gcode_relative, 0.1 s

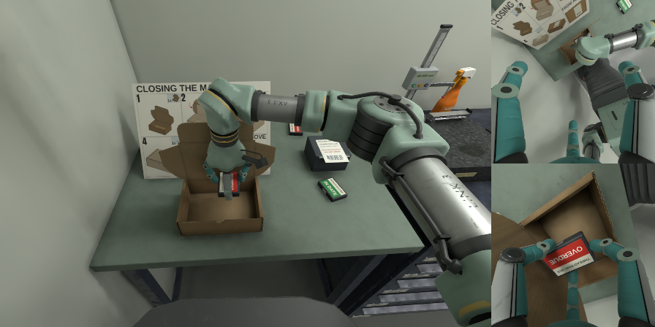R 510 35 112, 0 0 -100, -53 85 0, 60, tips 0 -39 146, 32 18 146, -34 19 146. L 506 98 543, 0 0 -100, 0 -100 0, 142, tips 0 82 147, 71 -41 147, -71 -41 147. Base. Camera 110 -2 571, 72 -2 -69, -2 -100 0

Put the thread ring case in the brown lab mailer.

T1 G91 G1 X-0.4 Y-0.3 Z-15.4 A0.0 B0.0 C0.3 S44.9
